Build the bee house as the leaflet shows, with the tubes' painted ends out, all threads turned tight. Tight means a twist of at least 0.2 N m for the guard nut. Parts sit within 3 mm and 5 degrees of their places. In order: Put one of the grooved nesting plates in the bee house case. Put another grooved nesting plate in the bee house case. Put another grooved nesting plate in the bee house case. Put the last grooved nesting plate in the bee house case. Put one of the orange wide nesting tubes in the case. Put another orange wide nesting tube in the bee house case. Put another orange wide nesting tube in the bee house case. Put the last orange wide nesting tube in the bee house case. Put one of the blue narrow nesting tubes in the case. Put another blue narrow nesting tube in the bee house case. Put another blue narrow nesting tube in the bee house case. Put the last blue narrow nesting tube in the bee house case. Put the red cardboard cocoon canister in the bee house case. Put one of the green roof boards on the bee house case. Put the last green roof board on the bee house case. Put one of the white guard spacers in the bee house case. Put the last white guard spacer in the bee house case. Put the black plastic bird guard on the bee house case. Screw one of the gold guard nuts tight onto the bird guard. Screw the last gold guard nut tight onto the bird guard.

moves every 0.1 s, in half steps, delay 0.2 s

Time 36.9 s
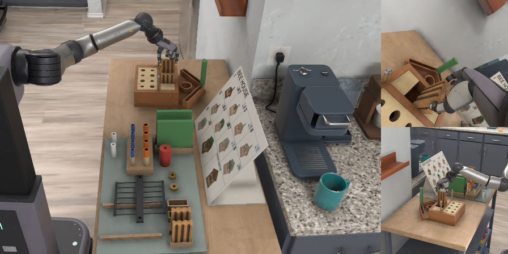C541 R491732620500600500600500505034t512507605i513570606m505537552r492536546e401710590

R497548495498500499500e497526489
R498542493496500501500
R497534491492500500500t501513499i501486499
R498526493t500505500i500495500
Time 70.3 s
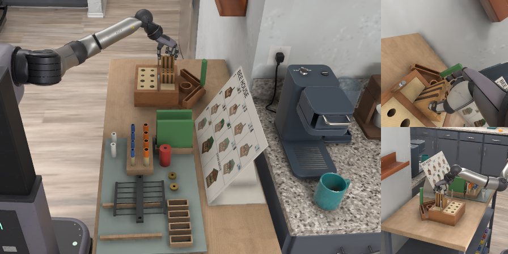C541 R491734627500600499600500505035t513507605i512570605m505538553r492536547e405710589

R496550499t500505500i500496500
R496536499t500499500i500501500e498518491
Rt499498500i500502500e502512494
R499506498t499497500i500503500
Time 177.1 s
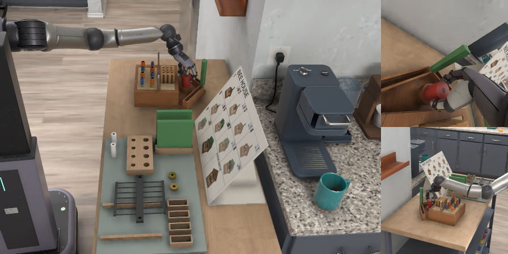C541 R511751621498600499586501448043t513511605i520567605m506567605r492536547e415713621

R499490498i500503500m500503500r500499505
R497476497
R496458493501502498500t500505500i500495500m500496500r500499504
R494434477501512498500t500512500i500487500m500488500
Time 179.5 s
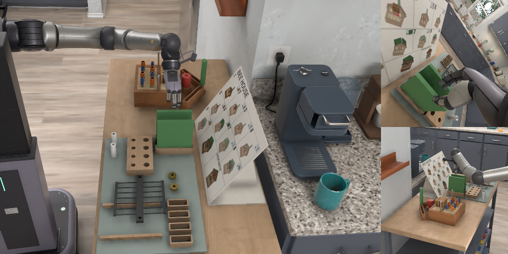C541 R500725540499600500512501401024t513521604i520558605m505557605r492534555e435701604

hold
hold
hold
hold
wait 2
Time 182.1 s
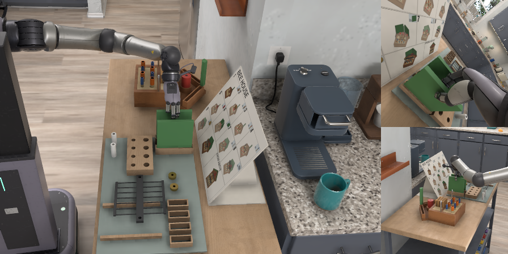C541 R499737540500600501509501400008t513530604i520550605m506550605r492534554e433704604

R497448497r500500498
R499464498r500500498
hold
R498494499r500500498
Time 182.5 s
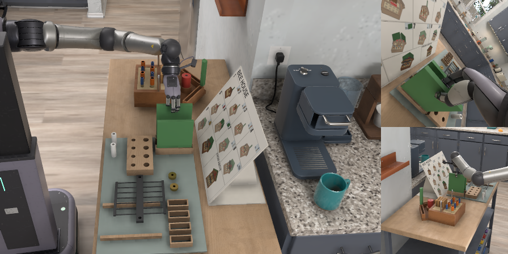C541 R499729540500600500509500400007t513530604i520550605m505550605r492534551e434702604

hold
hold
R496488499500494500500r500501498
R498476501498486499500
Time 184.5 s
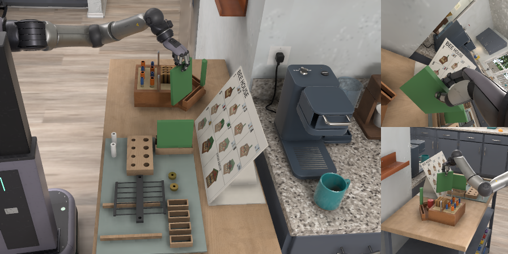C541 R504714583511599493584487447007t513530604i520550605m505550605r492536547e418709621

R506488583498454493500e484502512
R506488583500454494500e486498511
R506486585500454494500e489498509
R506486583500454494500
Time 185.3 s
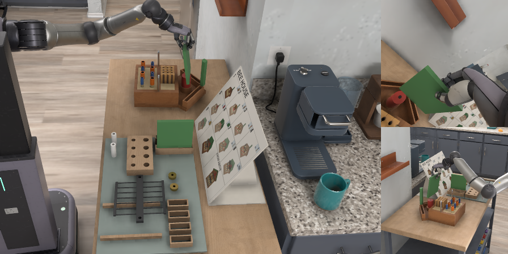C541 R508710614521598500598479499007t513530604i520550605m505550605r492536547e412709626

R506506564502454492500e508502494
R504518551502454492500e506502495
R503536538504454495500e501492502
R500548527504454495500e500480508
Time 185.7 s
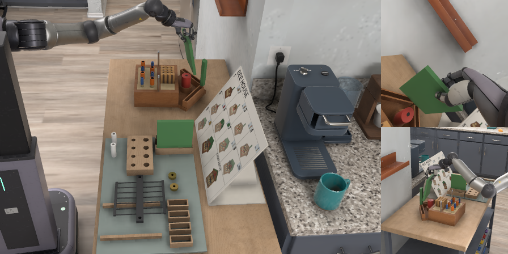C541 R509711629524597508592474529007t513530604i520550605m505550605r492536547e412708626

R500562515504456495500e499474510
R498566506504460493500e504472507
R498558499504468495500t502512497m500493497r500501500e510478501
R497544497503478497500e511486497
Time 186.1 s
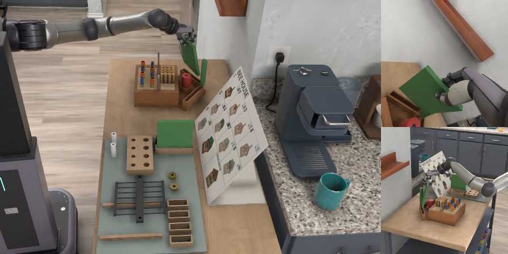C541 R510721633524596516580471552007t513530604i520550605m505550605r492536547e412704628

R497524497501488498500e509488498
R497510497e506486500
R497502497500498500500e506488500
hold
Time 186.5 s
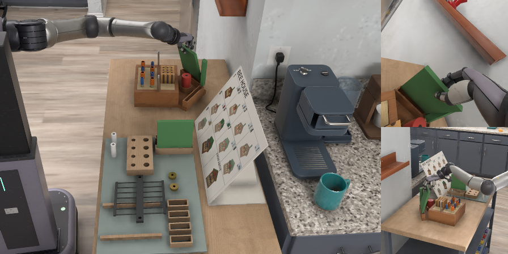C541 R510727633524595520574469559007t513530605i520550605m505549605r492536547e412702628

hold
hold
hold
hold
hold
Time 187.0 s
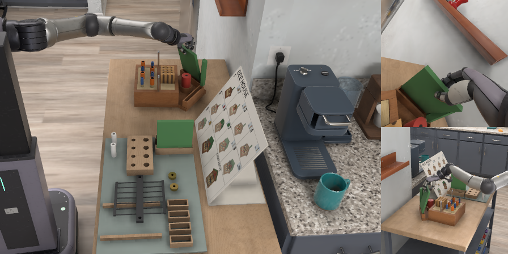C541 R510727633524595520574469560007t513530605i520550605m505549605r492537547e413701629

R497496495
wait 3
R501502496
R502506494498498501500e509486497
R497506491e506484500
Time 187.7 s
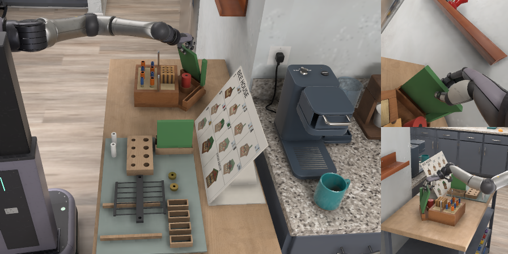C541 R510727633524595520574469560007t513530605i520550605m505549605r492537547e413701629

R492504491497498503500e506478502
R503498503493500510500e516472494
R520496516484500520500t501512495e537462480
R534494525479500527500e557462463
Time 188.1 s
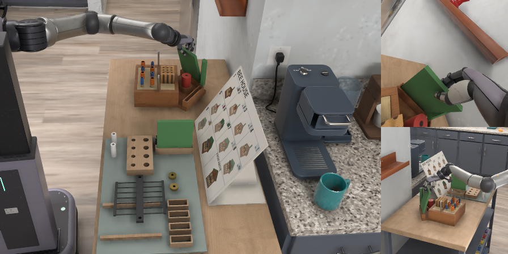C541 R510728632522596518574471561007t513529605i520550605m505549605r492537547e413699629

R536498525477500527500
R531500522483500522500
R523502515487500517500
hold
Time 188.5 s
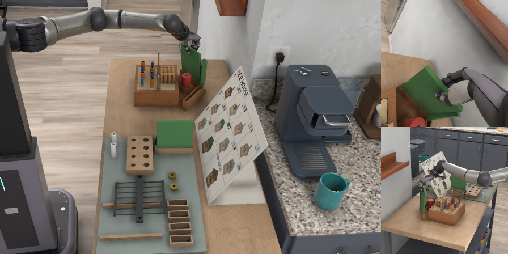C541 R516729637506600505577492563007t513529604i520550605m505549605r492537547e422692623

R502500501
R496498499500500500500
hold
hold
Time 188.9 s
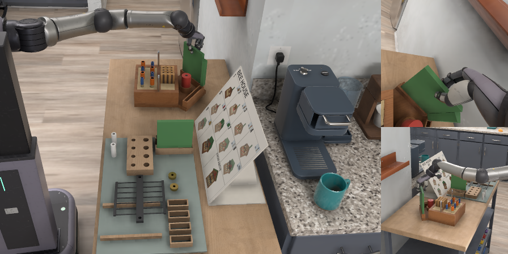C541 R517729638501600502577498564007t513529604i520550605m505549605r492537547e426691619

R497514497498500499500
R497528497t500509497i499495498m499495498
R496534499498500501500t500503499i500498499m500498499
R496526499t500499500i500501500m500501500
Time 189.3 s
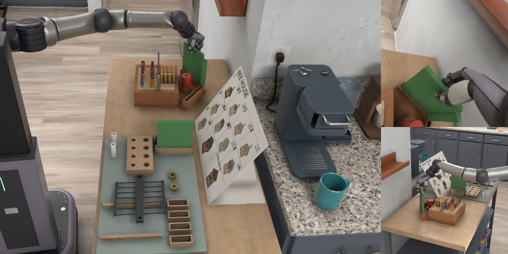C541 R517731638501600501577498564008t513529604i520550605m505549605r492537547e425692619

R497514497t500498500i500502500m500502500
Rt500497500i500504500m500504500
Rt500496500i500505500m500505500
Rt500495500i500506500m500506500r500499504
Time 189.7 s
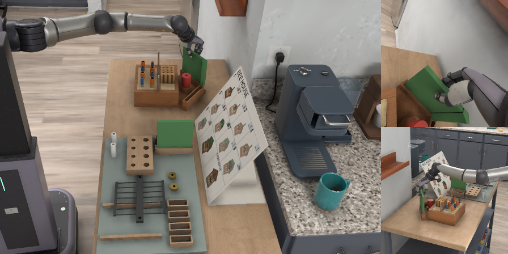C541 R517735638501600501577499564012t513527604i520552605m505551605r492537547e426693619

Rt500496500r500497505
Rt500497500r500498506
Rr500499505
Rr500500504
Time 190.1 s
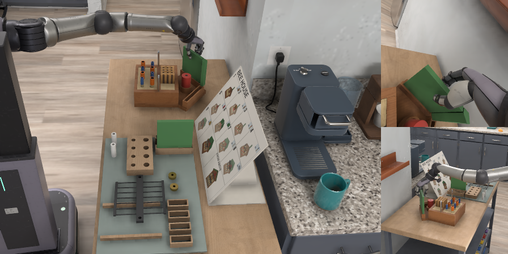C541 R517735638501600501577499564022t513522604i520557605m505557605r492534551e426693619

R497486497
R497468497
R495446494500508500500
R495430490500518500500
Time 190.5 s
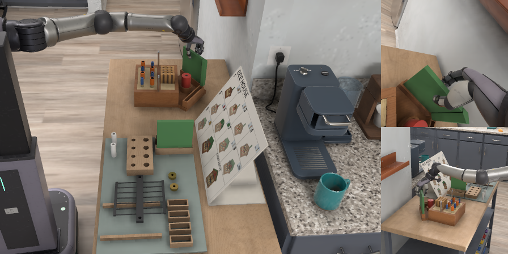C541 R517733638501600501577499564023t513521604i520558605m505557605r492534555e426692619

R492434477500530500500e490488512
R489446459500538500500e485502514
R487468438500542500500e483510516
R486484423500544500500e483510516
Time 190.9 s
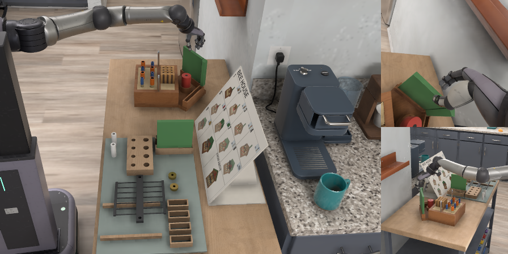C541 R517723635501600501586499552023t513521604i520558605m505557605r492534555e423689622

R485494412500544500500e486510512
R484498407500546500500e487516509
R484498407500546500500
R484498407500546500500
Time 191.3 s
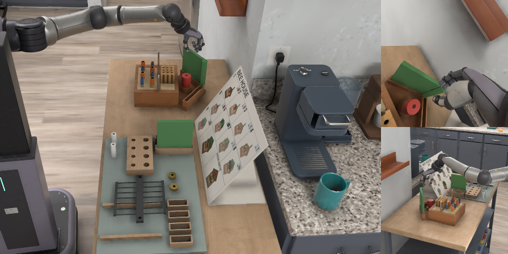C541 R515721621501600501596499527023t513521604i520558605m505557605r492534555e420691625

R484500407498544501500
R484500407498544501500
R486500408500544500500e507514492
R486498408500546500500
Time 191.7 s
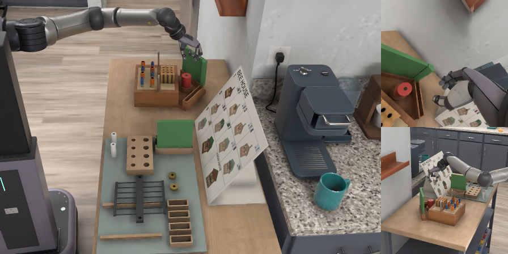C541 R512721607501600500600499503023t513521604i520558605m505557605r492534555e419692626

R484498406500546500500
R484498406499546502500
R484498406500544500500
R486498408500544500500e521508479
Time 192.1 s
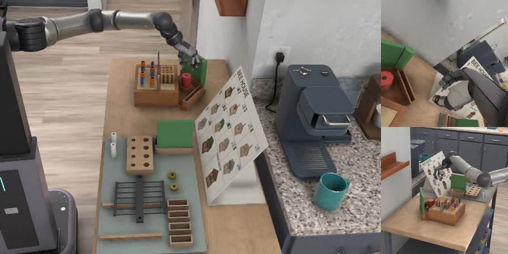C541 R510721591501600500597499476023t513521604i520558605m505557605r492534555e420694624

R484500407500544500500e521510477
R484500407499546502500e525512472
R484500407499546502500e525504472
R484498407498546499500
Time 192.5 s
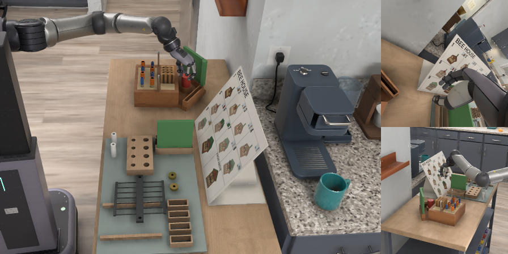C541 R508721576500600500587500451023t513521604i520558605m505557605r492534555e423695622

R484500407498544499500
R484500407500544500500
R484498407500544500500
R484498407500546500500
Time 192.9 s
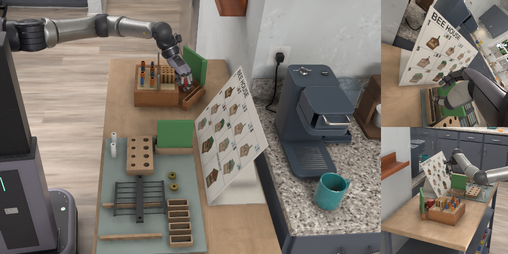C541 R505721560500600500571499429023t513521604i520558605m505557605r492534555e427695617

R486498408500546500500
R486500408500546500500
R486500408500544500500
R483502409500544500500
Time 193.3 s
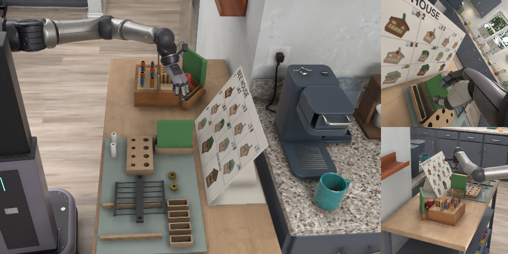C541 R503721544500600500549500413023t513521604i520558605m505557605r492534555e432693610

R486510421500542500500
R489522438500542500500
R493530460500534500500
R494530479498526499500
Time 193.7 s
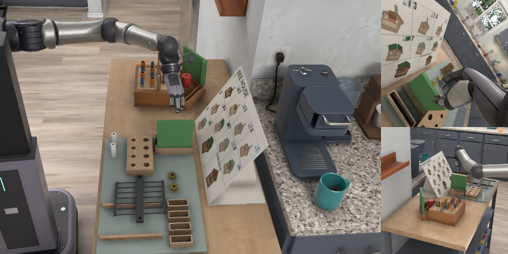C541 R501722530500600500524500403023t513521604i520558605m505557605r492534555e437691601

R497522491498514499500
R497512497500508500500
R497506497
hold
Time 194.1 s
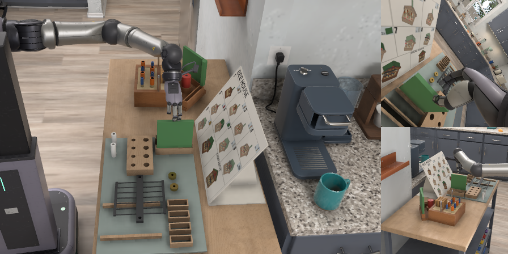C541 R501727526500600500510500400023t513521604i520558605m505557605r492534555e439691598

R497500497
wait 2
R496510499
R496522501500498500500
R496534501
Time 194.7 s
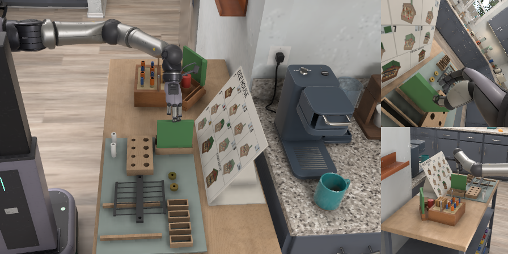C541 R501727526500600500509500400023t513521604i520558605m505557605r492534555e439690597

R496540499t500504500i500497500m500496500
R497538497i500496500
R499532498t500504500m500496500
R498520499t500504500i500496500m500495500
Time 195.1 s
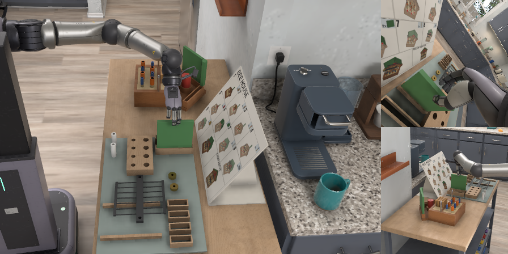C541 R500732526500600500510500400023t513522604i520557605m505557605r492534555e439691598

Ri500496500
Rt500503500i500496500m500495500
Rt500504500i500496500m500495500
Rt500499500i500496500m501500500
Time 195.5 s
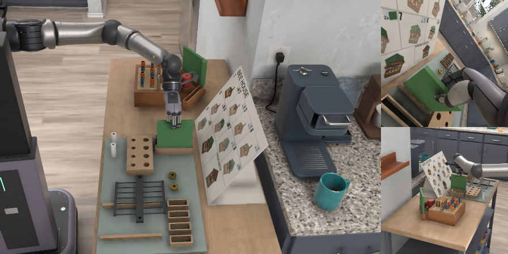C541 R500737526500600500510500400012t513527604i520552605m505551605r492534555e439691598

Ri500496500m500501500
Rt500504499i500499500m500498499
R497496497t501511497i499498499m499494498r500500499
R497482497t501517495i499496498m499492497r500500497e501504496
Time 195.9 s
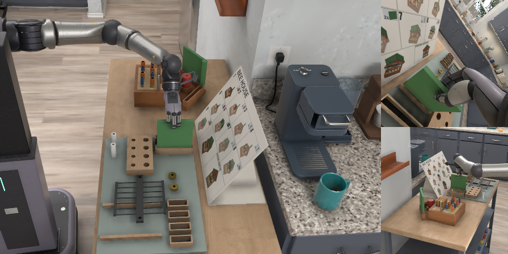C541 R500737526500600500510500400011t513526605i520549605m506550605r492534555e439691598

R497464497i498494498e501502496
R499450498i499494497e502500494
R499448498m500492496r500500498
R497464497r500500498
